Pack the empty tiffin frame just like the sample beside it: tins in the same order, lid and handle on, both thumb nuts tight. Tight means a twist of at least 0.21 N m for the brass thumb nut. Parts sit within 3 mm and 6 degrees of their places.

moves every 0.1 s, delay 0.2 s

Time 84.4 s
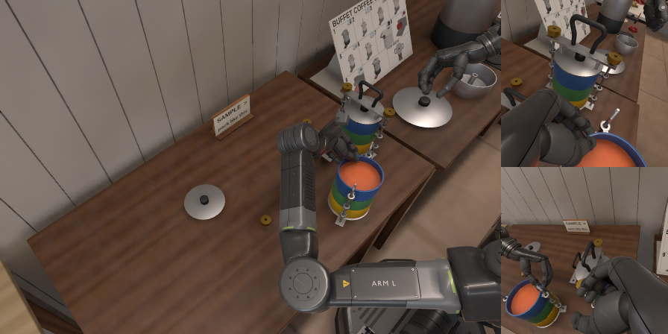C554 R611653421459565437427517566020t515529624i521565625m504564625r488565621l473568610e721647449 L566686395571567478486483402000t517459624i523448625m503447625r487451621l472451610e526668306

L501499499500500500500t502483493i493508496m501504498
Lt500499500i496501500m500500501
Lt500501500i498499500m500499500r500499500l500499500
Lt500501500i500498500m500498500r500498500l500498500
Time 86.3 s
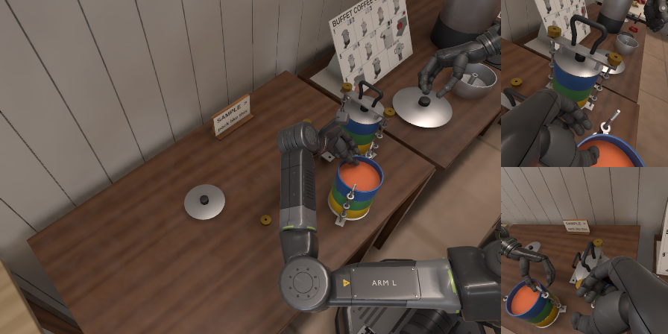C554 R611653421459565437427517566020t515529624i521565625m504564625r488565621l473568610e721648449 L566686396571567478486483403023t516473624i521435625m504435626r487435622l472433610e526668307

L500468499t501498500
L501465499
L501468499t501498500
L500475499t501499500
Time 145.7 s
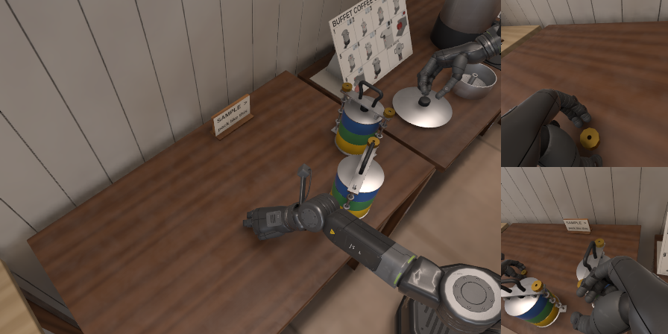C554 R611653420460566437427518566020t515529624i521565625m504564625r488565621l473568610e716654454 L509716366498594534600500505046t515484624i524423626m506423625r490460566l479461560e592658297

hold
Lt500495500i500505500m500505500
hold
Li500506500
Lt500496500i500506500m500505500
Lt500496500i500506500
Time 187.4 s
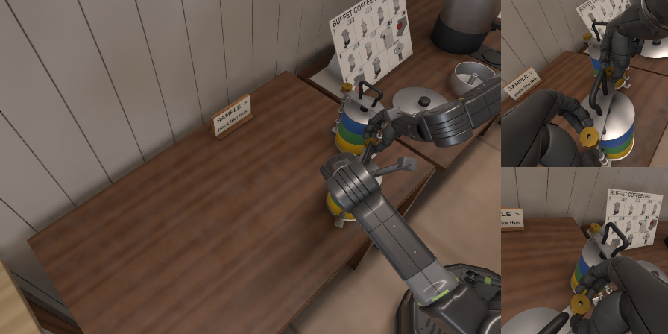C554 R574673397467594497490499600030t514523624i525569626m506568625r490542557l478541551e663628411 L557672365533594510530500405031t515477624i524430626m506431626r490457557l478459551e590643274

R501498503499457501500 L504498498500457500500
R500499502499457500500m501500500r500500504l500500503 L504499498501457499500m501500499r500500503l500500503
R499499502499456500500r500500502l500500502 L503500499500456500500t501501500r500500502l500500502e501498497
R499499502499456500500r500500502 L503500499500455500500i499500500r500500502
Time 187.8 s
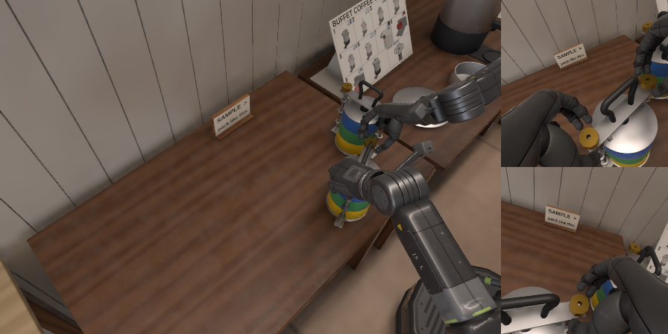C554 R574673397475594478435500576038t515520624i524573626m506573625r490541563l478539557e673630428 L558672365521594527579500439038t514479624i524426626m506426626r490459563l478461557e592639263

R499498502499456501500 L503499500500456500500
R499499502499459501500r500500502l501500501 L503498500500459500500r500500502l501500501
R498498501499461501500 L504499500500460500500
R498498500499461500500 L505499500499459500500e494491539
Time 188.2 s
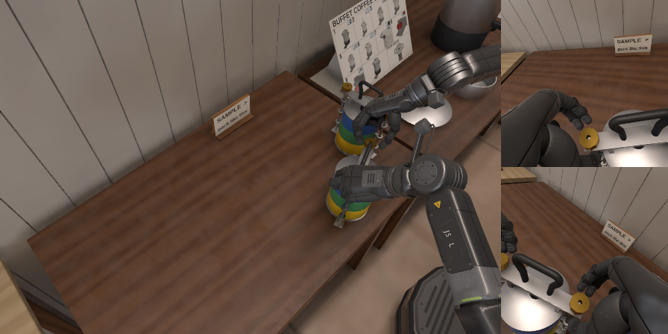C554 R574673397492594467403501525038t515520624i524573626m507573625r490541565l478539559e677637433 L558672365502594534600500495039t515480624i523426626m507427625r490459565l478461559e591639268

R498499499499461500500 L504499500499461499500l500500501e496488542
R499500499500465500500 L503498501499466500500
R501499498500473501500e475488462 L503499501499473500500
R502499499500485501500 L503500500499484499500
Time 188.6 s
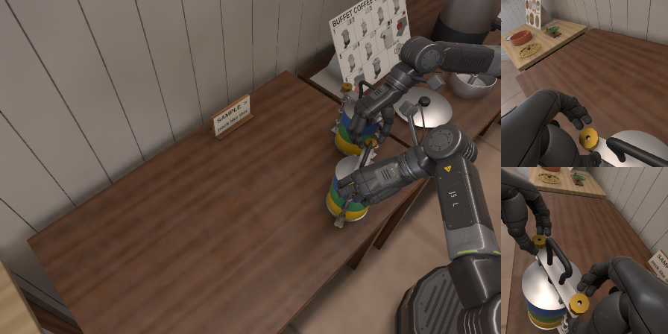C554 R573673397511594467404502472038t515520624i524573626m507573625r490541566l479539559e668640421 L558672365484594531588500547039t515480624i523426626m507427625r490459566l479461560e589635283

R502497501
hold
hold
hold
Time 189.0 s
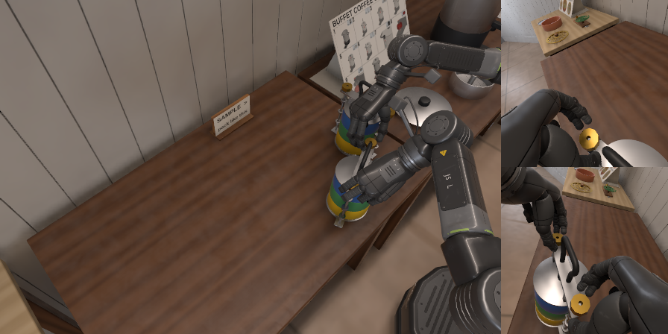C554 R574672397515594468409501459038t515520624i524573626m507573625r490541566l479539559e664637415 L558672364481594528581499559039t515480624i523426626m507427625r490459566l479461560e589636288

hold
Rt500502500i500496499m500497500 Lt500498500i500504499m500502500
Rt500504500i500493499m500495500 Lt500496500i500506499m500504500
Rt500504500i500494500m500495500 Li500506500
Rt500504500i500496500m500495500 Lt500496500m500504500
Rt500503500i500496500m500495500e501497500 Lt500497500i500504500m500504500
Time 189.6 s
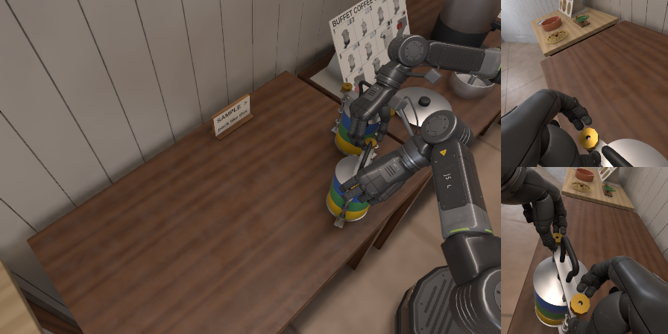C554 R573672397515594468409501460031t515523624i524568625m507570625r490541566l479539559e664637415 L558673365481594528581499559033t515478624i523431625m507429625r490459566l479461560e589636288

Rt500503500i500495500m500495500 Lt500497500i500505500m500504500
Rt500503500i499500500m500499500 L501499500500501500500t500501500i500505500m500504500
R503499500500502500500t500504500i500501500 L501499500500502500500i500505500m500504500
R503499500500507500500t500504499i499497499m499497499r500500499 L501499500500507501500i500500499m500504501
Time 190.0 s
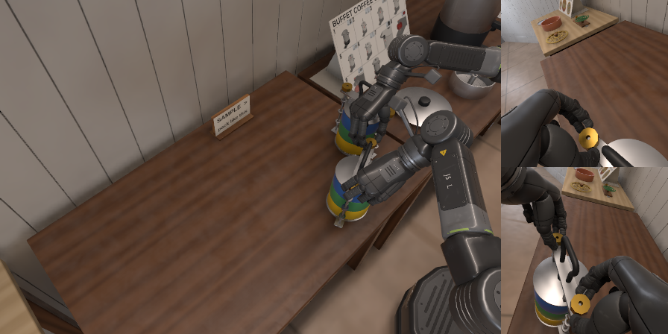C554 R573673397515594468408501460025t515526624i524565626m507566626r490541566l479539559e664636416 L558673365481594528581499559026t516475624i523436626m507434625r490459566l479461560e589636288

R503499501500514500500t501509498i499493499m499493498r500500497l500500498 L501498500500514501500m500504500
R503499501501524500500t501513497i499491498m499491497 L501498500500524500500t500497500i500503500m500500499
R504499501501532500500m500492497r500500497l501500497 L500498500500532500500t500492498i500506499m500502498r500500498l500500498e502500465
R505499501500536501500t502514496i499492498m500492497r500500497 L499498500500536501500t500491498r500500497
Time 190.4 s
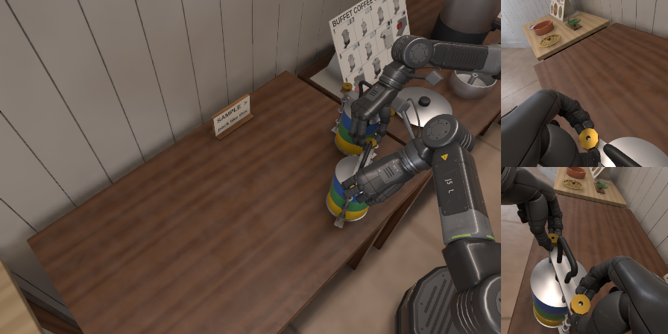C554 R573673397511594467404501473023t515527624i524565626m506565625r490541565l479539558e670636425 L558673364485594530588500547025t516477624i524436625m507437626r490459566l479461560e589636282

R504499500499537501500l501501498 L499498500501537501500t500492498i499507498m500503499l501500497
R504499500499536501500r500500497l500500498 L498498500501536500500t500491498i498507498m499504499r500500497
R503498499500536500500l500500498 L498497500501536500500t500490498i498508498m499505499r500500497l501499497
R503498499500537500500 L499497501501536500500t500488497i498509497m500505498e505502481
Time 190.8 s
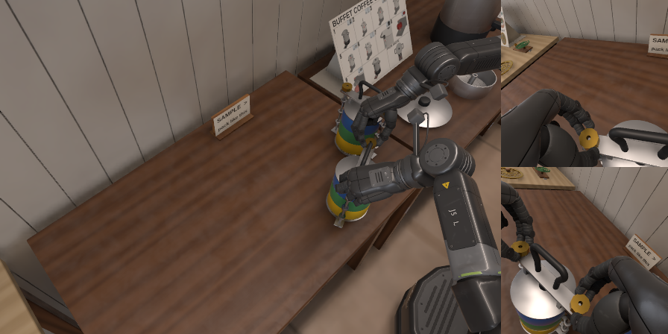C554 R574673397493594467403501523021t515528624i524564626m506564625r490541562l479540555e677628433 L558673364501594534600500497022t516474624i524437626m507437624r490459564l479461557e591638268

R503498499500538500500r500501497l500501498 L499497501501537500500r500500497l500500498
R503499499500537500500 L499497501501536500500l500500498
R503499498500537500500 L499497501501537500500r500500497l500500498
R502498498500537500500m500494498r500501498l500501498 L499497501501537500500l500499498
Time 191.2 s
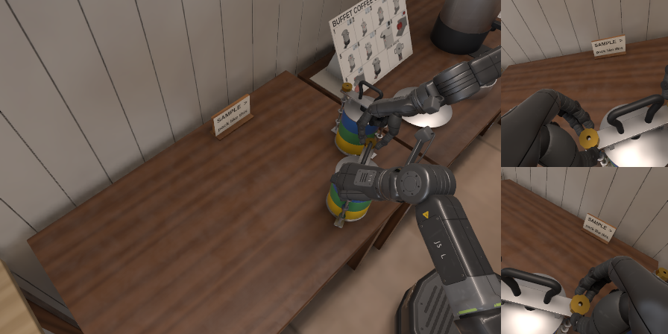C554 R574673397477594475427500569021t515528624i524564626m506563625r490541559l479540553e674620427 L558673365518594529585500448022t516474624i524437626m506438624r490459560l479460554e592639263

R502498498500537500500 L499497501501537500500
R502498498501536500500e476516466 L499496502501536500500i499510497r500499498l500499498
R502498498501535500500e476525465 L500496502501535500500
R502499498500529500500 L501496502501529500500
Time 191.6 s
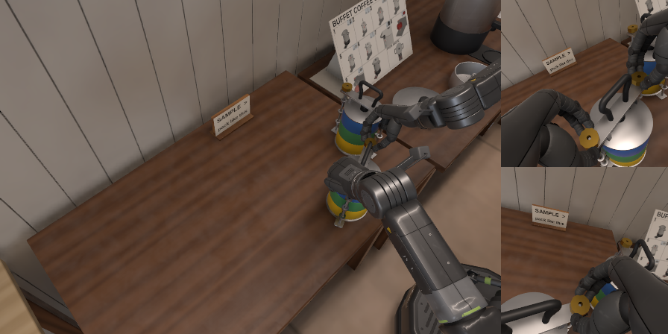C554 R574672397467594490471500596021t514527624i524563626m506564625r490542556l478541551e665621414 L557673365530594517548500412022t516474624i524437626m507438624r490459558l479459552e590642270

R502498499500521500500e486513472 L502496501500522500500r499499499l500499500
R502498500500511500500 L502496500500512500500
hold
R502498500500501500500
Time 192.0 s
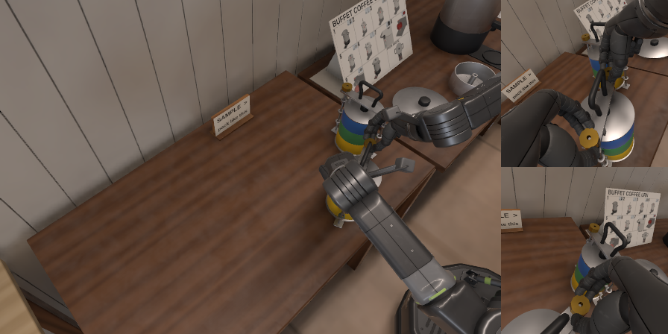C554 R574673396467594503508500600021t514527624i524563626m506564625r490542556l478541551e660627404 L557673365534594505512501401021t516474624i524437626m507438624r490458556l478458551e589643280

hold
hold
Rt502507499i499496499m500497499r500501500 Lt500494499i499505499m500502499
Rt500499500i500499500m500499500r500500499 Lt500499500i500500501m500501500
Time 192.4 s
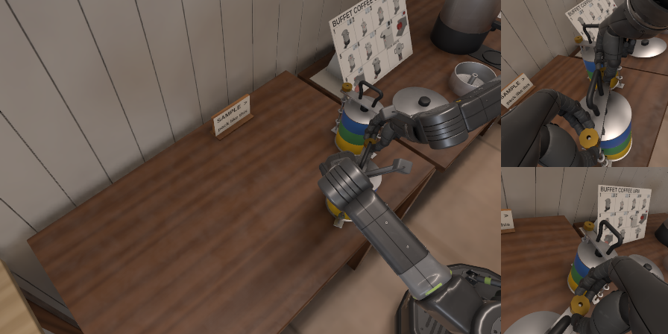C554 R574673396467594504510500599021t514527624i524563626m506564625r490542556l478541551e659627403 L557673365534594505511501401022t516474624i525437626m507438624r490458556l478458551e589643280

Ri500501500m500501500r500499500 Lt500501500i500499500m500499500
R502499501500498500500t500499500i500502500m500502500r500499500 L501497499499498500500t500502500i500499499m500499500
R502499501500490500500t500499500i500503500m500503500 L502498499499490500500t500502500i500498499m500498500
R502499502500480500500t500498500i500503500m500503500 L502499499500480500500t500503500i500498500m500497500
R502499503499469500500t501493500i500508500m500508500r500499502l501498502 L502500498500469500500t500506500i500490500m500492500r500500503l501502502e504497467
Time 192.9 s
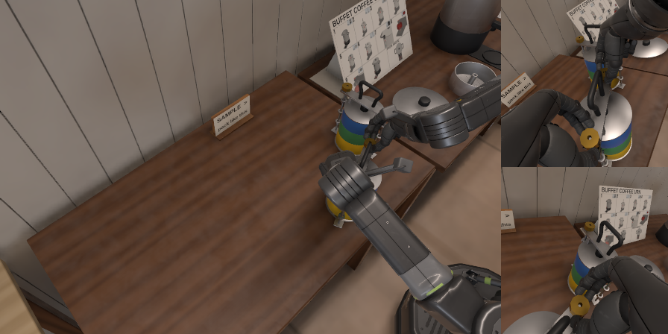C554 R574673396467594502504499600026t514525624i524566626m506566626r490541556l478541551e660627405 L557672365534594506516501401026t516476624i525434626m507436625r490458556l478458551e589643278

R501499503499461500500t501493500r500499506l501498505 L502500497499461500500t500504500i499492499m500492500r500501504l500501503
R501499503499458501500t501496500r500499505l500499504 L504499498499458500500t499502500i499495499r500502508l501502505
R501500503499457501500t500501500l500499503e523506536 L505499499500458500500i499499500l500501503
R500500503499457500500t500502500r500501504l500501503 L504500499500457499500
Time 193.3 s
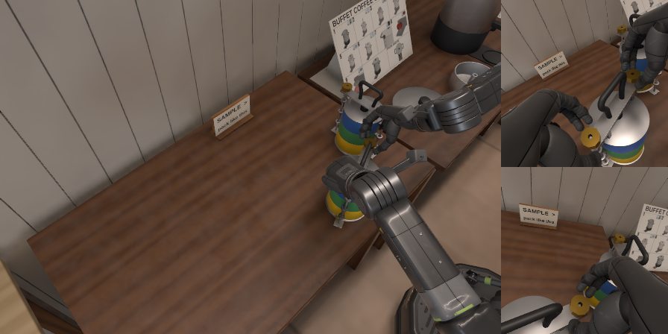C554 R574673397470594485455500589040t515518624i524573626m506573626r490540561l479540555e669628422 L557672364526594521563500422039t516480624i524426625m507427625r490459560l478459554e591640265

R499499502499455500500l500500503 L504500498500455499500r500500502l500500502e499499503
R498499502499456501500e511513515 L503499499500455500500r500500502
R498499502499458501500r500500502l500500502 L503498500500457500500
R498498501499460500500 L503498501500460500500l500500502
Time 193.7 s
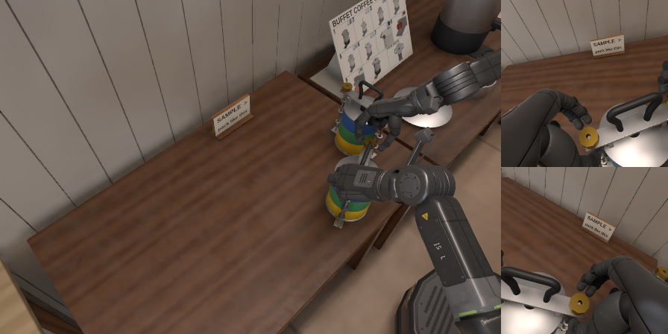C554 R574673397486594470411501545039t515520624i524574626m506574626r490541565l478540558e676632432 L558673364510594533597499474039t515480624i524426626m507427625r490460565l478460557e592639264

R499499500499461500500r500499501l501500501 L504500500499461500500
R499499500499461501500l501499501 L504500501499461500500e495492540
R499499500499464501500 L504499501499464500500l501501501e497491540
R500499499500470501500 L504499501499470500500e499494535
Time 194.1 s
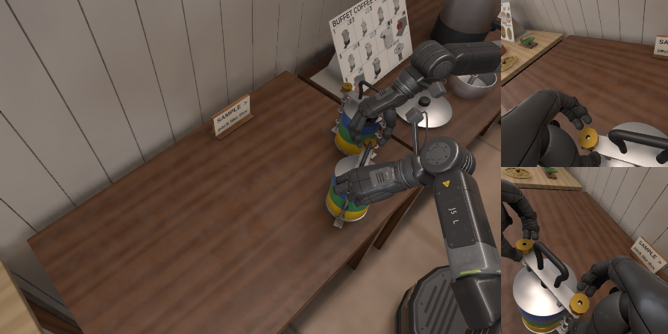C554 R573673397505594466400502491039t515520624i524574626m506574626r490540566l479539559e672639428 L558673364490594533596499530039t515480624i524426626m507427625r490460566l478460559e589637277

R501499498500478501500 L504500500499477499500
R502499499500488500500 L503499500499487499500
L502499500
hold
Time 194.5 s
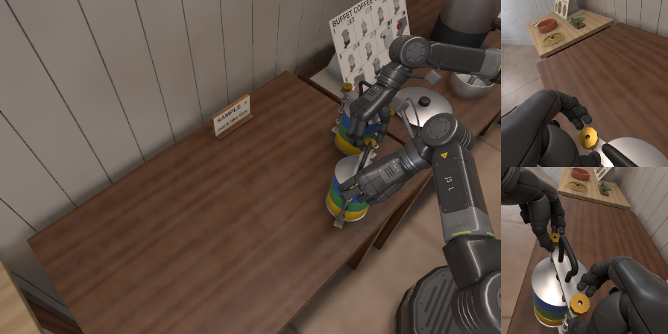C554 R573673397515593468409501459039t515520624i524574626m506574626r490540566l479539560e664637414 L558673364480594528581499559039t515480624i524426626m507427625r490460566l479461560e589635288

hold
hold
hold
Rt500504500i500494500m500495500 Lt500497501i500505500m500503501
Rt500505500i500493500m500494500 Lt500496501i500506500m500504501
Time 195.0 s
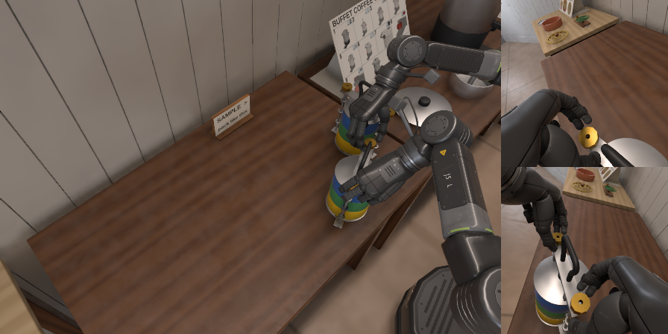C554 R573673397515594468409501459039t515520624i524574626m506574626r490540566l479539560e663637414 L558673365481594527580499559039t515480624i524426626m507427625r490460566l479461560e589635288

Ri500493499e500497501 Lt500496500i500506500m500505500
Rt500504500i500493499m500494499 L501498500500501500500t500495500i500506500m500506500
Rt500504500i500494500m500494500 Lt500494500i500506500m500506500
Rt500504500i499500500 Li500506500m500506500
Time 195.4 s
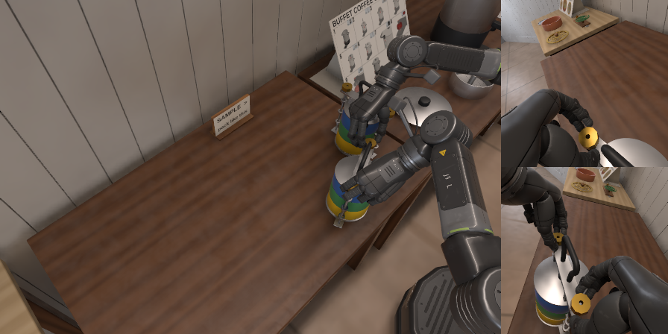C554 R573673397515594469409501459027t515525624i524566625m506567625r490540566l479539560e663636414 L558673364481594527581499559028t515476624i524433626m507432626r490460566l479461560e589636288

Rt500499500i499498500m500499500 L502499500t500501500i500506500m500506500
R503499500500502500500t501505499i499496499m500497498r500500499l500500499 L502499500500501500500t501495499i500503499m500502499
R503499501500507500500t501510497i499492498m500495497r500500497l500500497 L502499500500507500500t501489497i499504498m499504498r500499498l500500498
R503499501501514501500t501513497m500494497l501500497 L502499501500515500500t502482496i499506498m499505497r500500497l501500497
